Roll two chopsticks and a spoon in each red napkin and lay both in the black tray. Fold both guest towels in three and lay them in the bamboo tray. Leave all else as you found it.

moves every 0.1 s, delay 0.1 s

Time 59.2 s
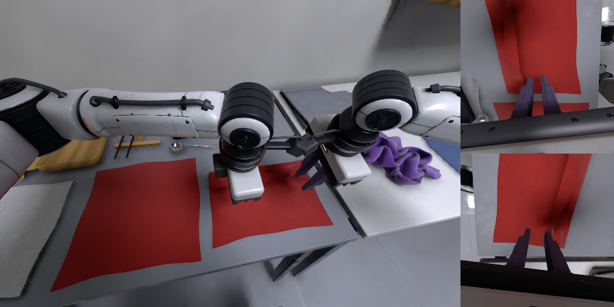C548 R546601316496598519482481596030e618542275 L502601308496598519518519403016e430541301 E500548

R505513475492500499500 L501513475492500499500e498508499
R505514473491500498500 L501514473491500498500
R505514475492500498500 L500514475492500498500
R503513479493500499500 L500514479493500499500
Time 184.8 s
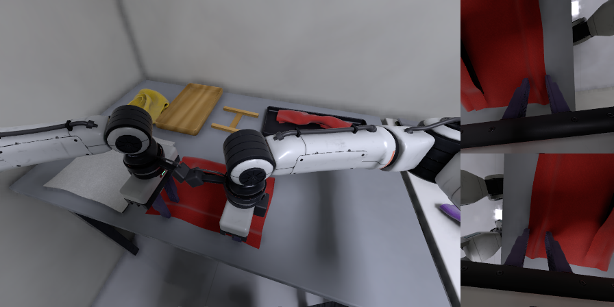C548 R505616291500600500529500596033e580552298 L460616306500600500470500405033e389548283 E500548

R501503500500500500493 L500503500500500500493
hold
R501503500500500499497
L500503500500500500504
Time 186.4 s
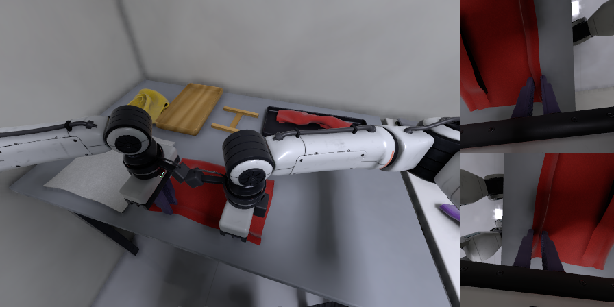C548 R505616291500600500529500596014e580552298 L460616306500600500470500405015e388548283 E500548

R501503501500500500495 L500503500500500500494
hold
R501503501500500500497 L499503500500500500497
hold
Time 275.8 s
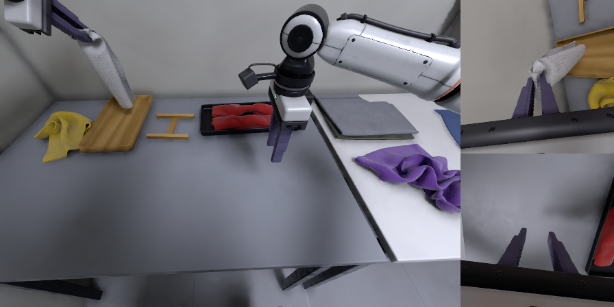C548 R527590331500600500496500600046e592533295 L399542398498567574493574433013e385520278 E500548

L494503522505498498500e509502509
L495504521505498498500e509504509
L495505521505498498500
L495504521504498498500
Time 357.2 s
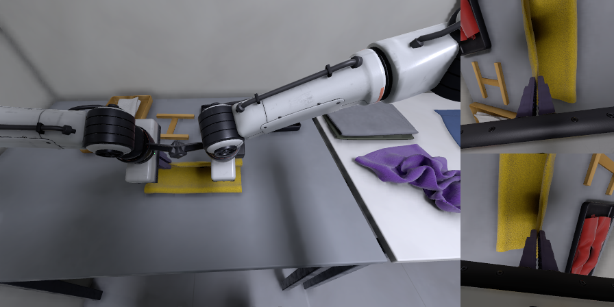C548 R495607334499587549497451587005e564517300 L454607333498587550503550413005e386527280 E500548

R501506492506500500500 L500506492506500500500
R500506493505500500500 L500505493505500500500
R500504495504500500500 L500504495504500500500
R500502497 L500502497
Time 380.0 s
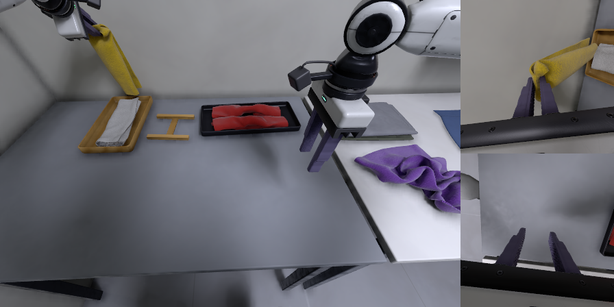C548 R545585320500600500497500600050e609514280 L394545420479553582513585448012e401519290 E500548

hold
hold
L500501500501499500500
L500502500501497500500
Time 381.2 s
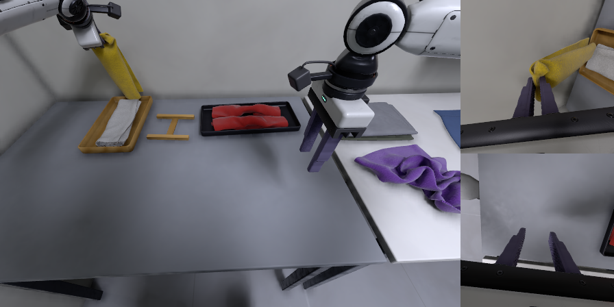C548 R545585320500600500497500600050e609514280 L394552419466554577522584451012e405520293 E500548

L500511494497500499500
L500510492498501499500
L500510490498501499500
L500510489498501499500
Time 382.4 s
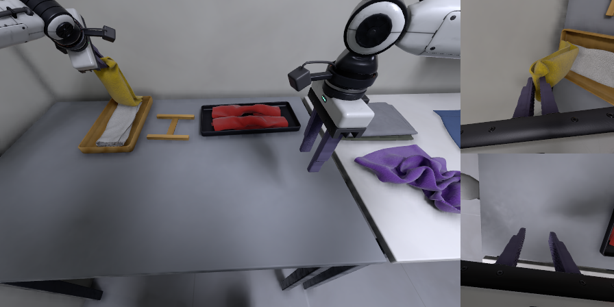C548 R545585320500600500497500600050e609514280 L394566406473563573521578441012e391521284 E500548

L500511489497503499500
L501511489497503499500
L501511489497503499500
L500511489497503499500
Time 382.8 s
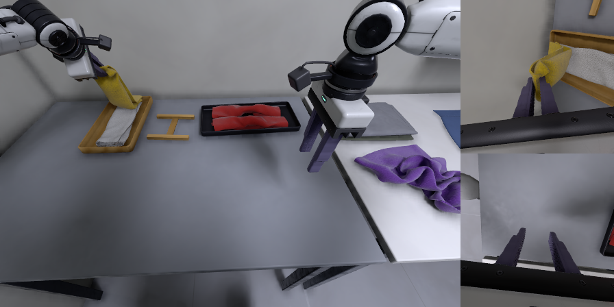C548 R545585320500600500497500600050e609514280 L395571401478566571519575437012e387523281 E500548

L500509490497503499500
L501508492498502499500
L501506494498502499500
L500504496
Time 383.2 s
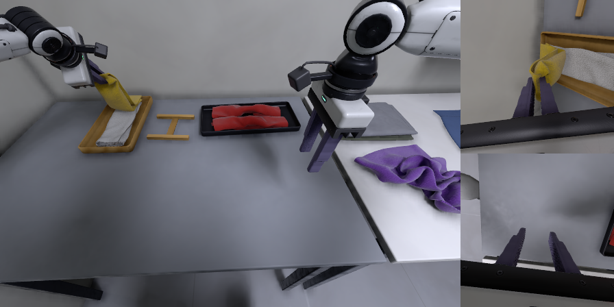C548 R545585320500600500497500600050e609514280 L395574397481569570518572433012e384524279 E500548

hold
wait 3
L500501499
L500503497499501500500
L501506494498502500500
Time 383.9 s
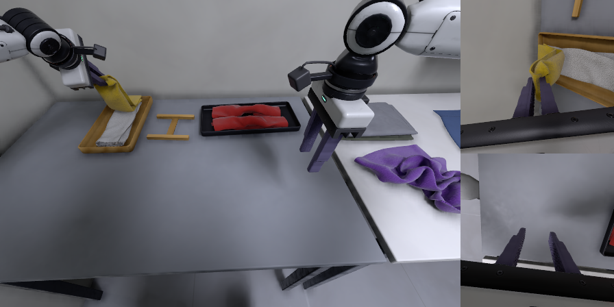C548 R545585320500600500497500600050e609514280 L395575396481569570518572433012e384524278 E500548

L501509492497502499500
L501512490496503499500
L501514489495503499500
L501514488495504499500
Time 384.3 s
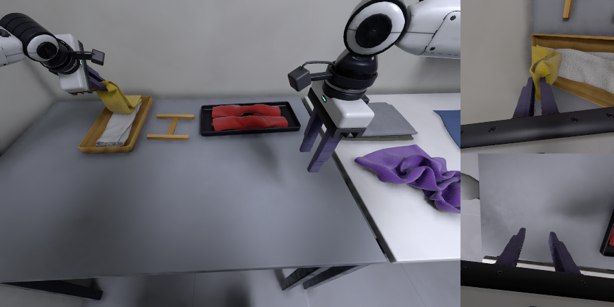C548 R545585320500600500497500600050e609514280 L395579393485573567516568429012e382525276 E500548

L502514488495504499500
L501514488495503499500e496501495
L501513488495503499500e497498496
L501512489495504499500
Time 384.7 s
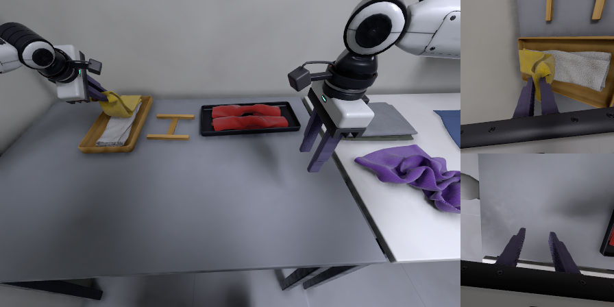C548 R545585320500600500497500600050e609514280 L395586387489578562513563423012e380526274 E500548

L501513489494504499500
L500514489493503499500
L500513489494503499500
L501513490494503499500
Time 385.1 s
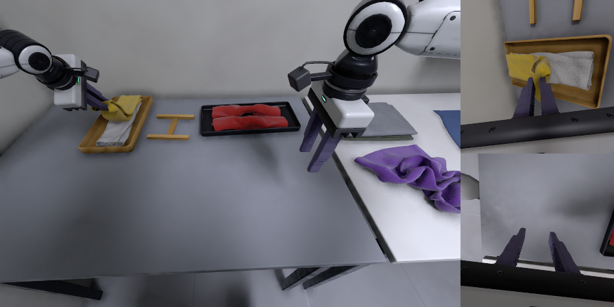C548 R545585320500600500497500600050e609514280 L396591383493583556510556418011e379527274 E500548

L501513490494503499500
L501512490494503500500
L500512490494502500500
L501511492494502499500
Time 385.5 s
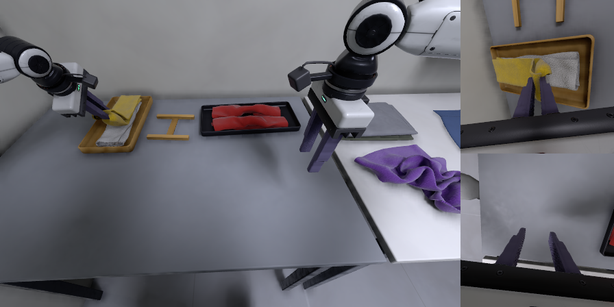C548 R545585320500600500497500600050e609514280 L396596378496587549507549413011e379528273 E500548

L501510493494502500500
L501510494494501500500
L501510494494501500500
L500509494495501500500
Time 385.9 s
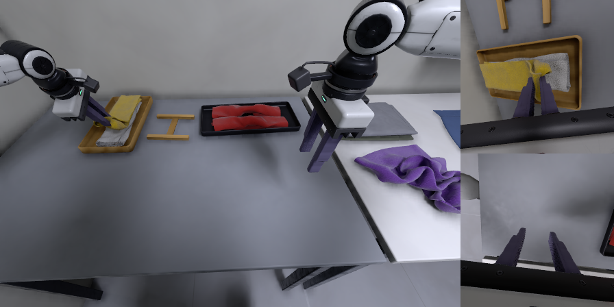C548 R545585320500600500497500600050e609514280 L396601375498591541505541409011e380529275 E500548

L500508495496501500500
L500506497497501500500
L500503498
L500501499
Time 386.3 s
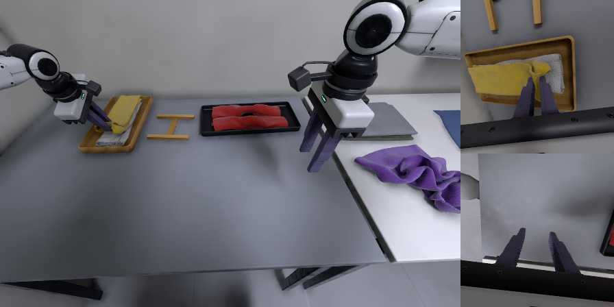C548 R545585320500600500497500600050e609514280 L396605373498594535503535406011e382530277 E500548

hold
hold
L500500499499500500494
L500500498499500500494
L501500498498500499494
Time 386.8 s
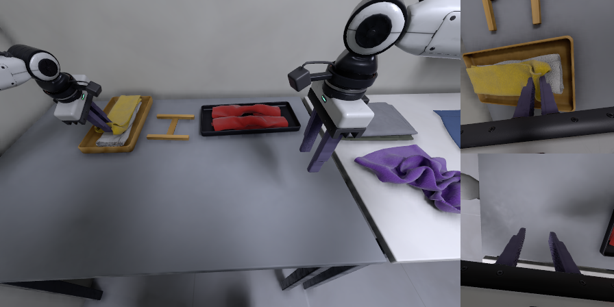C548 R545585320500600500497500600050e609514280 L396605373498594534503534406011e382530277 E500548

L500500497497500499500
L500500496497500500500
L501500495497500500532
L501500496497500500500
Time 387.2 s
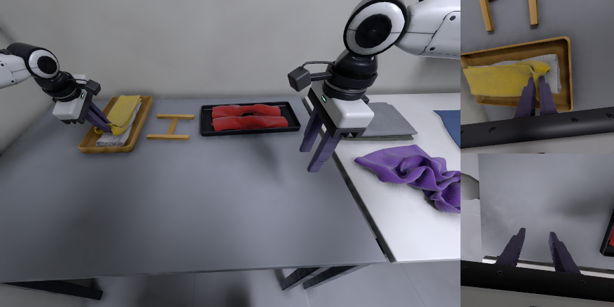C548 R545585320500600500497500600050e609514280 L396605371499595531504531405008e382530277 E500548

L500500497497500500500
L500500497497500500500
L500500498498500500500
L500499498498500500500
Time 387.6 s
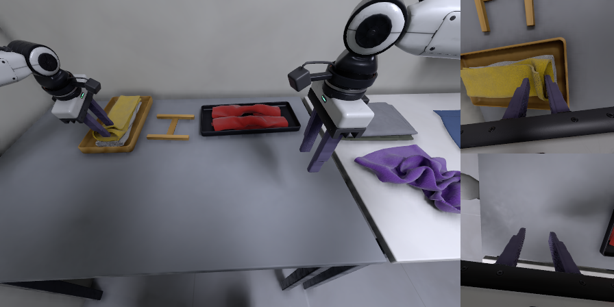C548 R545585320500600500497500600050e609514280 L397605370499596527504527404041e383530278 E500548

L500499497498500500520
L500498497
L500498496499500500500
L500497495
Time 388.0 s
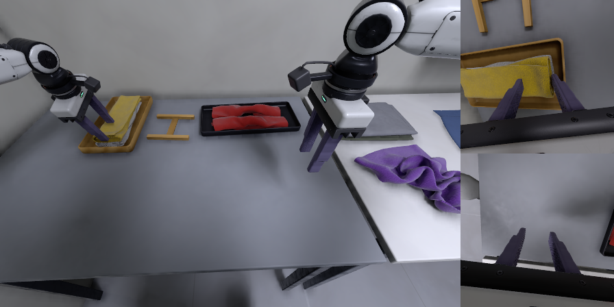C548 R545585320500600500497500600050e609514280 L397604369499597525504525403060e383530278 E500548

L500496495
L499493495499500500500
L499489494498499500500e499492497
L499483493497498499500e501488500
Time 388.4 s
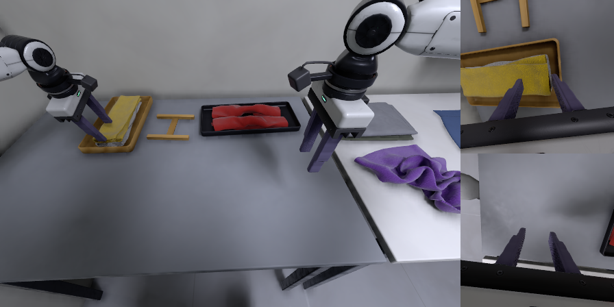C548 R545585320500600500497500600050e609514280 L397601366499597524504524403060e382528277 E500548

L499479492496497499500e502489501
L498476492495497499500
L498475492494497499500
L498476492495497500500
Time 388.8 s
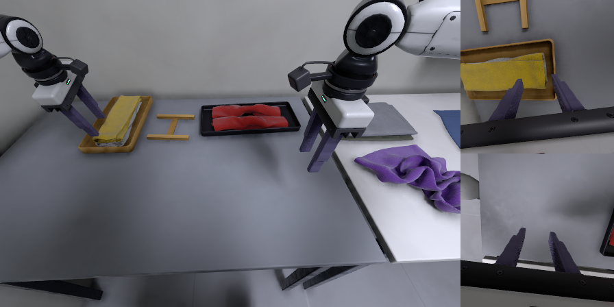C548 R545585320500600500497500600050e609514280 L396593363499598518508518402060e383524277 E500548

L498480493496497500500
L499486495496498500500
L499492497
L500496499
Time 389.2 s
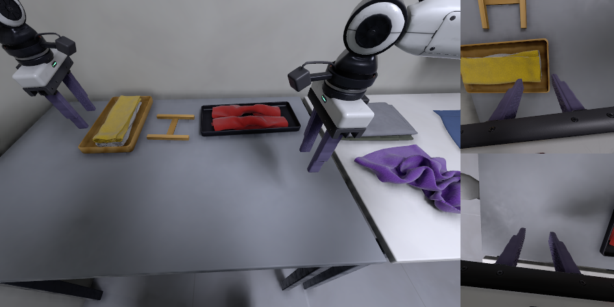C548 R545585320500600500497500600050e609514281 L395584360499599512512512401060e385521278 E500548

hold
hold
hold
L501500497
L503500492499500499500
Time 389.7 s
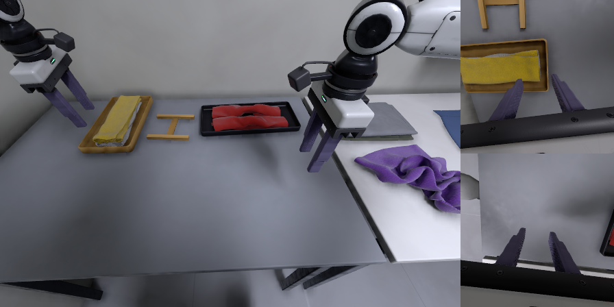C548 R545585320500600500497500600050e609514280 L395583360499599511512511401060e385520278 E500548

L507498485
L510497479498501500500
L513497473498502500500
L515497469497502500500e487496482
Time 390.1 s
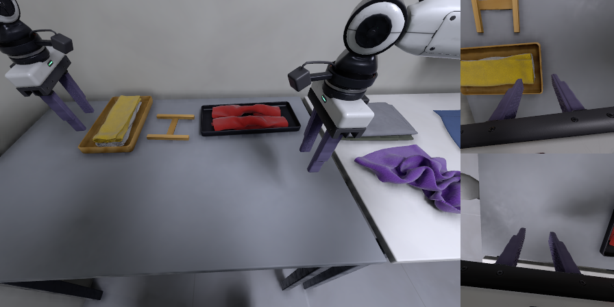C548 R545585320500600500497500600050e609514280 L399583352499600509511509401060e380520272 E500548

L515496467497502500500e488495482
L515497467497502500500
L515497467497502500500
L515496468497502499500
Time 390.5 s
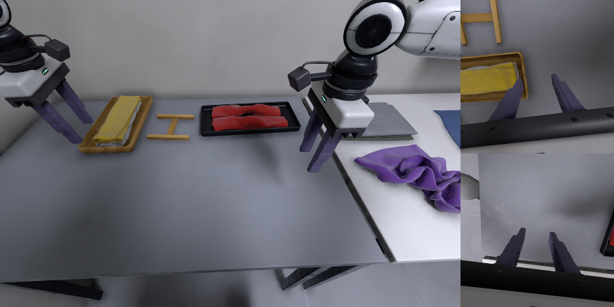C548 R545585320500600500497500600050e609514280 L404581340499600507508507401060e376519266 E500548

L515496467497502499500
L515496468497502500500
L514497471497502500500
L513498475497501499500
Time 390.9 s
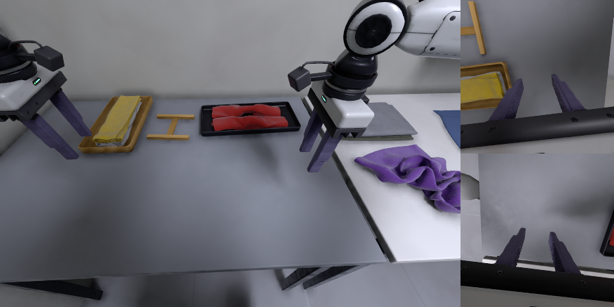C548 R545585320500600500497500600050e609514280 L411580325499600503505504400060e372520260 E500548

L509498482e498497494
L505499489498501500500
hold
L501500499
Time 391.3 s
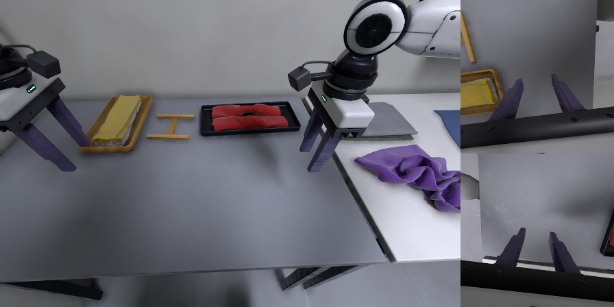C548 R545585320500600500497500600050e609514280 L415579317499600500504500400060e370519257 E500548

hold
hold
hold
hold
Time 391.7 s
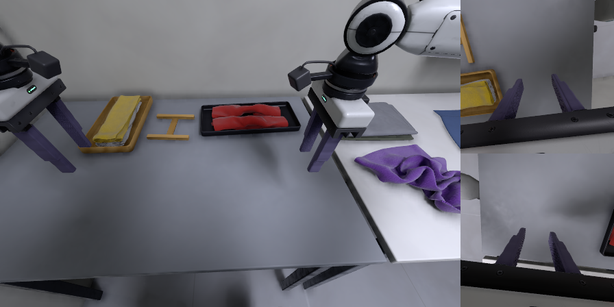C548 R545585320500600500497500600050e609514280 L415579317500600500504500400060e370519257 E500548

hold
hold
hold
hold
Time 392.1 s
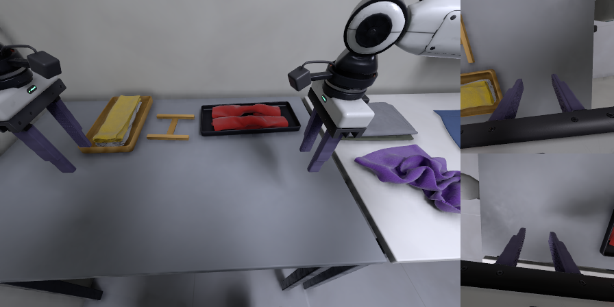C548 R545585320500600500497500600050e609514280 L415579317500600500504500400060e370519257 E500548

done
